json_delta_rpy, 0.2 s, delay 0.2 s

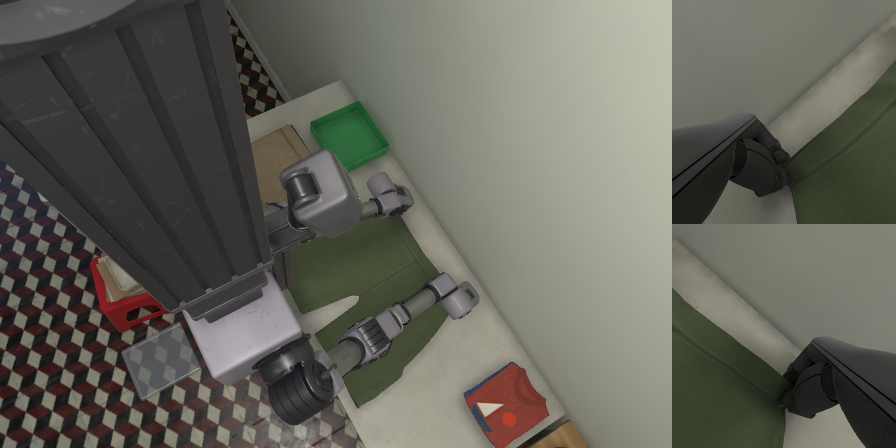R 615 -170 30, -14 2 -99, 98 16 -13, 0, tips 10 44 123, 21 50 126, 5 54 128, -11 47 121, -28 48 109. L 614 173 29, -14 -3 -99, -98 15 13, 0, tips 14 -38 125, 21 -51 126, 5 -51 127, -11 -47 122, -28 -48 109. Base. Camera 9 -290 1641, 23 30 -93, 87 -49 6

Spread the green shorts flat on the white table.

{"right": {"position": {"x": 0.3, "y": 0.4, "z": -0.2}}, "left": {"position": {"x": 0.5, "y": 0.3, "z": 0.1}}}
